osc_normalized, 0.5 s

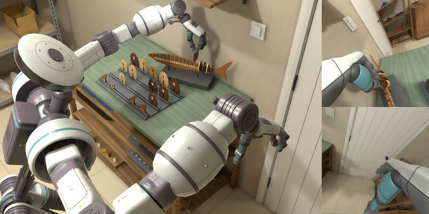R 617 -561 516, 0 0 -100, 100 0 0, 119, tips 21 -14 152, 30 130 154, 6 130 155. L 952 431 236, 3 -5 -100, -65 75 -6, 1, tips 21 -46 153, 29 -66 155, 5 -68 154. Base. Camera 57 -1144 1360, 29 70 -65, 91 -41 -3

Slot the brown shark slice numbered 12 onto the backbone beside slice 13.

[0.000, 0.000, 0.000, 0.000, 0.000, 0.000, -1.00, 0.000, 0.000, 0.000, 0.000, 0.000, 0.000, 0.000, 0.000, 0.000, 0.023, -0.019, -0.062, 0.000, 0.000, 0.000, 0.99, 0.000, 0.000, 0.000, 0.000, 0.000, 0.000, 0.000, 0.000, 0.000, 0.000, 0.000, 0.000]
